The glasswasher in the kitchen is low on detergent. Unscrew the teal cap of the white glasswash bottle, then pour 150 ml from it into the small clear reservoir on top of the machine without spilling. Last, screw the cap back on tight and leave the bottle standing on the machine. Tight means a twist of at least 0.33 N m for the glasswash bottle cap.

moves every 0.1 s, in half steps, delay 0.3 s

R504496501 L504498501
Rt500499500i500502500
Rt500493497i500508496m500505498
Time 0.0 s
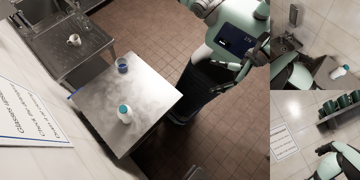C567 R485599405502528404401491495080t513490603i518589604m503590605e547640485 L565613308414546523502458591080t513510603i518411604m503411605e638610263

Rt499487493i500515491m500512493
Rt500483489i500521486m500516490
Rt499485488i500516488m500516488
Ri500511490m500511491
Ri500506493
Rt501498498i500502497
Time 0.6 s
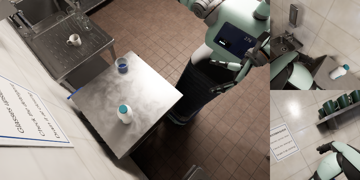C567 R485599405502528404401491495080t512478598i518600599m503599600e547640485 L565613308414546523502458591080t513510603i518411604m503411605e638610263

hold
R502506494 L499496509501502506500
R500522486499496502500 L492494523502506511500
R500550468498494506500 L478488550503514521500
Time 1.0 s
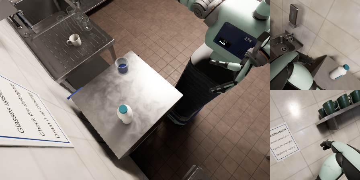C567 R485599405502528404401491495080t512469589i518611589m503610591e547640485 L565613308414546523502458591080t513510603i518411604m503411605e638610263

R497582447497492508500 L461482583505522532500
R497596433497490505500 L457476599505528542500e414568539
R499594422497490505500e496524492 L462470602506530548500e416582547
R501586412498490503500e476542467 L472466595506528548500e429576549
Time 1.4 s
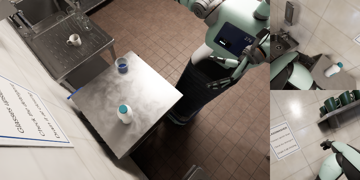C567 R484606401504527404401488492080t513469589i518610589m503610591e547644484 L562612314412538528510457590080t513510603i518411604m503411605e633613264

R503580406497492501500 L484464585505528547500e446568548
R503570399496496499500 L491460571502526547500e465552537
R500566396497498498500e461554433 L496460560501526549500e488526514
R498562392497500498500 L503458545497526551500e512492489
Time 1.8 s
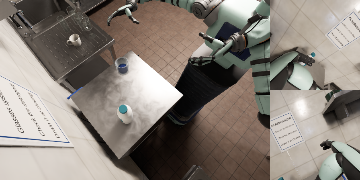C567 R483627384511525404402485485080t513469589i518610590m503610591e544654479 L553605337413508548542462583080t513510603i518411604m503410605e616628274

R494560390496502495500 L505460528493524550500e527476475
R490558392497502493500 L508460503490522547500e543470461
R488560393496504492500e489534444 L508464477487518544500e557472454
R486562392495506489500e502566383 L506470451484514542500e572466450
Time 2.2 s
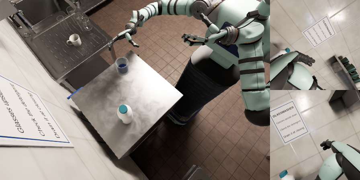C567 R482643361513522403403485483080t513469589i518610590m503610591e536666464 L551596352426479564567482572080t513510603i518411604m503410605e612632277

R485564396496506488500e521584365 L502474429480508537500e585462449
R491566402496506488500 L498484414475504529500e582480456
R492556415495508489500 L493488411474500521500
R495546439497508491500 L490494428479498513500
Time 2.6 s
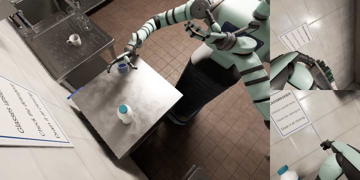C567 R479656337513517402402490486080t513469589i518610590m503610591e532679441 L551587348445464575577513563080t513510603i518411604m503410605e624625268

R497530464497506493500 L492496454486498507500
R498516484 L497498479492498504500
L501498496497498501500
hold
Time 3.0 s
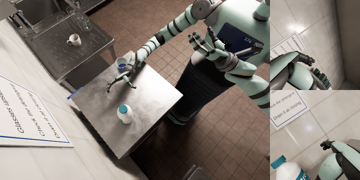C567 R477669318510513401401498489080t513469589i518610590m503610591e537688421 L550586330452469582573537557080t513510603i518411604m503410605e639623260

hold
R503496499
hold
L503496499
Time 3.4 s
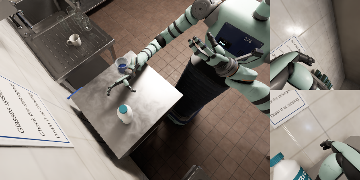C567 R476672316509512401400499491080t513469589i518610590m503610591e538689418 L549586327451472582572540557080t513510603i518411604m503410605e641624260

L506494502
hold
hold
hold
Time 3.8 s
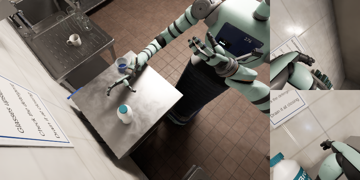C567 R476672315509512401400499491080t513469589i518610590m503610591e538689417 L549586327451471582572540557080t513510603i518411604m503410605e641624260

hold
R504502486t500502502i500497502m500497502
R508508470501500498500t500504503m500498501
R512512450t500502502i500498502m500498502
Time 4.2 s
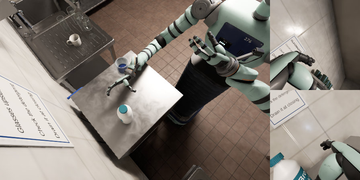C567 R476672315509512401400500491080t513469589i518610590m503610591e538689417 L549585327451471582572540557080t513510603i518411604m503410605e641624260

R512514436500500500500t500505503i500497502m500498501
R511510430t500512507i500491505m500495502
R511506430t500501500i500499501m500499500
R510502439t500504503i500496502m500498501
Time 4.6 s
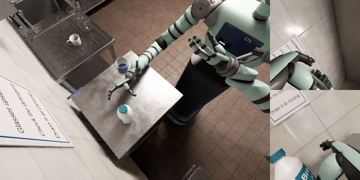C567 R477674309509512401400500491080t513471591i518608591m503608592e539690411 L549585327451471582572540557080t513510603i518411604m503410605e641624260

R508500452t500493496i500505498m500502500 L503496502
R505498467i500503498m500502500
R502496482
R502496494
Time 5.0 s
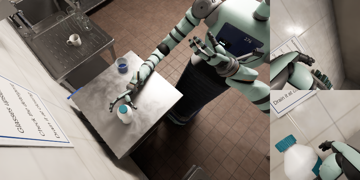C567 R479676293509512401400500491080t513476594i518604594m503606593e541687398 L549585327451471582572540557080t513510603i518411604m503410605e641624260

hold
hold
hold
hold
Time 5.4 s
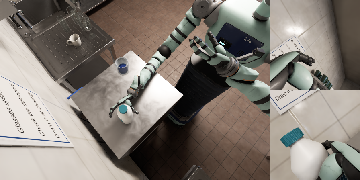C567 R480677288509512401400500491080t513471592i518607592m503608593e541685393 L549585327451471582572540557080t513510603i518411604m503410605e641623260

hold
R503494502
hold
R503496502
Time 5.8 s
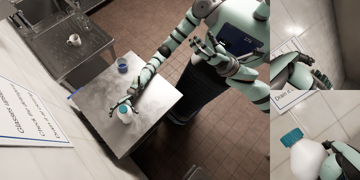C567 R480677288509512401400500491080t513471591i518607592m503608593e541685392 L549585327451471582572540557080t513510603i518411604m503410605e641623260

R503496502
hold
hold
Rt500505504i500496504m500495504
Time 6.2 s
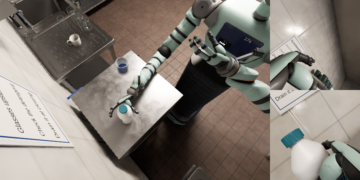C567 R480676288509512401400500491080t513471591i518607592m503608593e541685392 L549585327451471582572540557080t513510603i518411604m503410605e641623260

hold
Ri500495504m500495504
Ri500493505m500495504
Rt500497497i500493504m500495503
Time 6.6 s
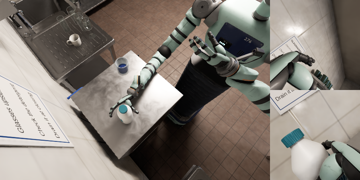C567 R480676288509512401400500491080t513472592i518606593m503607594e541686392 L549585327451471582572540557080t513510603i518411604m503410605e641623260

Ri500494504m500494503
Ri500493504m500494503
Rm500495503
Rt500499499i500494503m500496503
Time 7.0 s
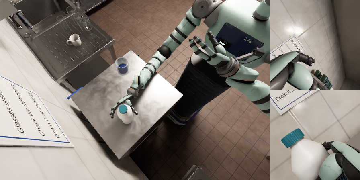C567 R480676288509512401400500491080t513475595i518599599m503600599e541686392 L549585327451471582572540557080t513510603i518411604m503410605e641623260

Ri500494503m500496503
Rm500495502
Rt500499500i500496502m500495502
Ri500496501m500495501
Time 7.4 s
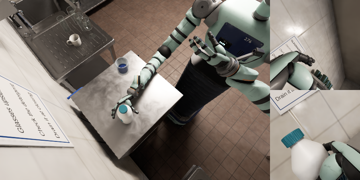C567 R480676288509512401400500491080t513472592i518592602m503594603e542686392 L549585327451471582572540557080t513510603i518411604m503410605e641623260

Ri500496501m500496501
Ri500495500m500495500
Ri500495500m500495500
Rt500499499i500496500m500496500
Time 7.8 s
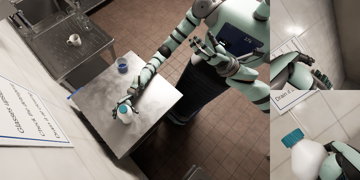C567 R480676288509512401400500491080t512471592i517587605m503589605e541686392 L549585327451471582572540557080t513510603i518411604m503410605e641623260

Ri500495500m500495500
Ri500495500m500495500
Rm500495500
Rt500500499i500496500m500495500
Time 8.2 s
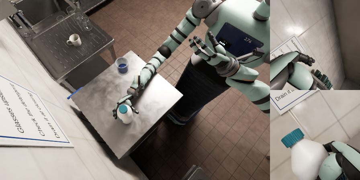C567 R480676288509512401400500491080t513471592i517581605m504583605e541686392 L549585327451471582572540557080t513510603i518411604m503410605e641623260

Rt500499499i500495500m500495500
Rm500495500
Ri500495500m500495500
Ri501500500m500495500
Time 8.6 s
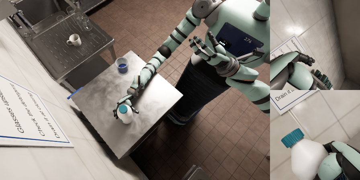C567 R480676288509512401400500491080t512470590i517575605m504577605e541686392 L549585327451471582572540557080t513510603i518411604m503410605e641623260

Rm500495500
Ri500501500m500495500
Rm500495500
Rt500504502i500496500m500498499
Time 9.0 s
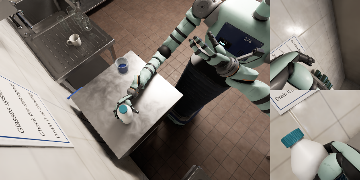C567 R480676288509512401400500491080t512469590i517571605m504572605e541686392 L549585327451471582572540557080t513510603i518411604m503410605e641623260

Rt500511507i500488499m500495499
Rt500519511i500481498m500491498
Rt500519510i499482498m500490498
Rt499517508i499480496m500485497
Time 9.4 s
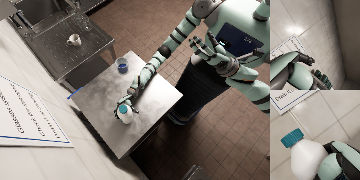C567 R480676288509512401400500491080t512469590i518572605m504568606e541686392 L549585327451471582572540557080t513510603i518411604m503410605e641623260

Rt499518506i499479495m500483496
Ri499478495
Rt499514503
Ri499479495
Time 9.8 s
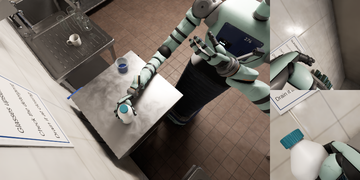C567 R480676288509512401400500491069t514484600i518566605m504566605e541685392 L549585327451471582572540557080t513510603i518411604m503410605e641623260

hold
hold
R503496502t498509502i500478496m501484496
hold
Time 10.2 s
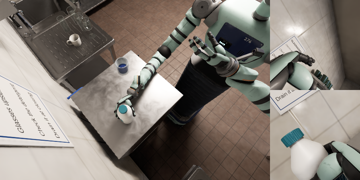C567 R480676288509512401400500491064t513489602i517567605m503566606e541686393 L549585327451471582572540557080t513510603i518411604m503410605e641623260

hold
R509484504501496498500t498509501i499477495m500484496 L497498486494498501500t500495501i500505501m500505500
R522470507500492500500 L492500466488496504500
R546460514500488500500 L481504434474492502500t500496501i500505501m500505500
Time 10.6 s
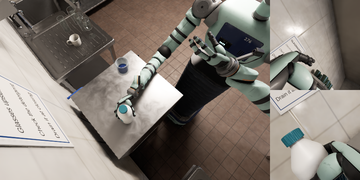C567 R480676288509512401400500491065t513489603i518567605m504566606e542686393 L549585327451471582572540557080t513510603i518411604m503410605e641623260

R570456521500484500500 L471510411461486500500t500494500i500505500m500505500
R585462524499484502500 L466522407451482494500m500505500
R590474524499486502500 L463534415446482488500t500494501i500503500m500502500
R593484524500486500500t499508502i500477496e525526531 L468544433443482481500t500482501i500511501m500506500e503492499
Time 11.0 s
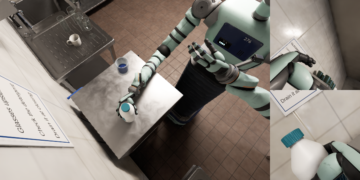C567 R485672290514512402401500486063t512491603i518567605m504566606e541687396 L546586319449480583570547554078t513506604i518416605m503415605e644625259

R594492525500486500500 L472552452442482475500t499500500i500501500m500501500e506460502
R593496524500488500500 L482554473441486473500t500503499i500499500m500501500
R593498524500488500500 L495558489442490468500
R594496522499488502500e530514530 L511558502444492465500
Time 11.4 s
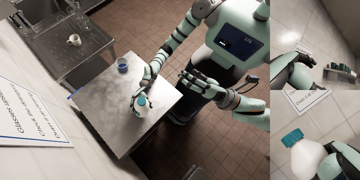C567 R504667295524513404403500476063t512491603i518567605m504566606e547694402 L537596299438518577568560541065t513498605i518422606m503419605e647625258

R596502521499488502500e524510536 L521560512445494463500
R596502519500490500500t500509502m500485497e529512529 L534558521446498462500
R594504518500490500500e522512524 L546560528448502455500
R595504513500488500500e519512522 L556554535452506453500
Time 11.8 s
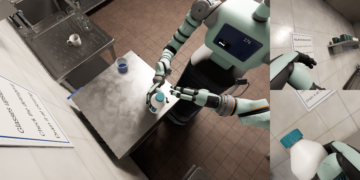C567 R524667300532513406405500468065t512489602i519568605m504566606e556700408 L535611295442561554580557521067t513500604i518421606m503421605e650610260

R593504509500488500500e514508519 L564548541455510453500
R585500506500490500500e508504513 L567538540460512456500
R572496505500490500500e500500507 L565526536468510462500
R551496503500492500500e496500502 L549516531478508471500
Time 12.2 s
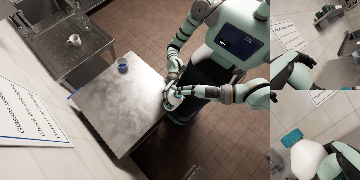C567 R546669303538513408408499461065t512489602i519568605m504566607e563703414 L546626299467591525594533501068t513501604i518421606m503420605e652595264

R532496500500494500500 L532510521489506481500
R516496498 L514510512495504489500
L504514505
L501514503
